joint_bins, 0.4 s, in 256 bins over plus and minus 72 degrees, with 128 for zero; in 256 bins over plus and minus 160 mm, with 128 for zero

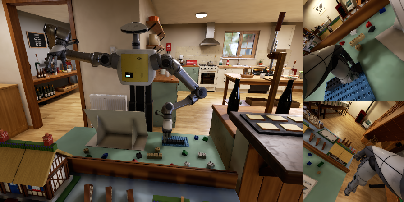R joints 12 96 18 120 -90 82 -145, 452 -385 530, 0 0 -100, 100 0 0, 104, tips 9 -10 133, 25 112 135, 7 113 135, -11 113 131. L joints -11 52 -55 126 -20 -63 79, 342 260 31, 0 -1 -100, -100 -7 0, 14, tips 15 -29 133, 17 -70 135, 7 -48 67, -11 -46 60. Torso joints 814. Base. Camera 1329 291 637, -94 -12 -30, -13 99 0

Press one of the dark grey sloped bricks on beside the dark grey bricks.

129 128 127 128 128 127 128 255 128 128 128 128 128 128 128 128 128 128 128 128 128 126 128 124 127 130 128 1 128 128 128 128 128 128 128 128 128 128 128 128 128 128 128 128
